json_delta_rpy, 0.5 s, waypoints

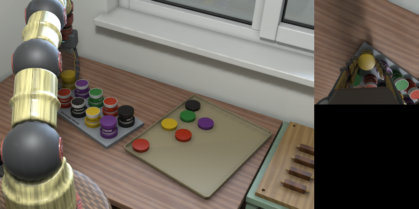R 551 632 83, -1 -1 -100, 64 -77 0, 57. Base. Camera -318 -706 1117, 57 56 -60, 71 -70 2

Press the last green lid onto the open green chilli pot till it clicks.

{"arm": {"position": {"x": -0.3, "y": 0.0, "z": 2.3}, "rotation": {"roll": -0.1, "pitch": 0.0, "yaw": 0.0}, "grip": 0.51}}
